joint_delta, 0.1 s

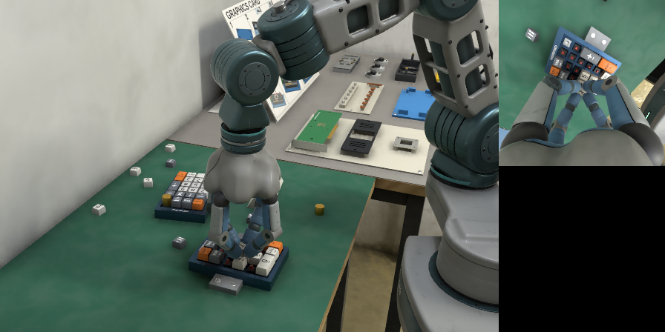R joints 93 -115 20 97 1 63 -121, 417 -17 64, 0 0 -100, -80 61 0, 11, tips 0 -15 156, 15 0 157, 0 15 156, -15 0 157. Torso joints 528. Base. Camera 405 638 530, 0 -89 -46, -100 -1 1

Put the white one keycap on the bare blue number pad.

R495493482539499479377489t500506497i489500495m500491496r511500495 B500500500
